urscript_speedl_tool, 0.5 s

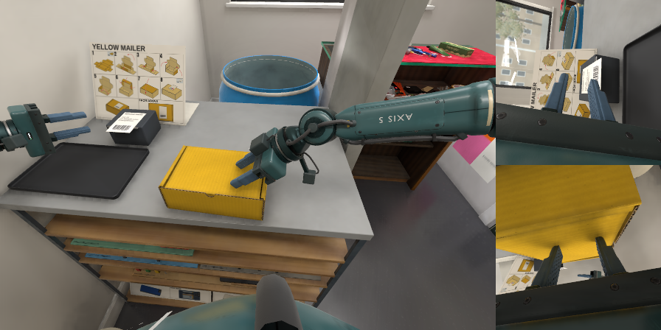R -19 356 357, -70 70 14, -16 4 -99, 50. L -433 307 493, 67 21 71, -14 98 -16, 30. Base. Head 6 43. Camera 1300, 0 68 73, 100 0 0

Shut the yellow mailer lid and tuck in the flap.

speedl(in_tool([-0.031, -0.013, -0.060, 0.08, -0.02, 0.09]), a=5) # right
rq_move(231) # right
speedl(in_tool([-0.026, 0.076, 0.072, 0.11, 0.01, 0.01]), a=5) # left
rq_move(192) # left
set_base([0.000, 0.000, 0.000])
set_head([0.00, 0.00])
